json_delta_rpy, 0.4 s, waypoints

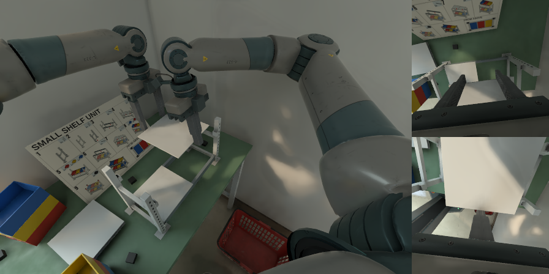R 493 -186 295, -17 -10 -98, 53 -85 0, 0. L 658 -82 294, -6 -3 -100, 54 -84 -1, 81. Base. Head -26 45. Camera 130 -38 701, 64 -31 -71, -44 -90 0

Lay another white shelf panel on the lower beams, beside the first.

{"right": {"position": {"x": 19.4, "y": -18.6, "z": -84.8}, "rotation": {"roll": 0.6, "pitch": -1.3, "yaw": -0.4}}, "left": {"position": {"x": 6.9, "y": -27.6, "z": -87.0}, "rotation": {"roll": -1.1, "pitch": 0.8, "yaw": -0.4}}, "base": {"forward": 0.0, "left": -0.1, "turn_left": 0.0}}
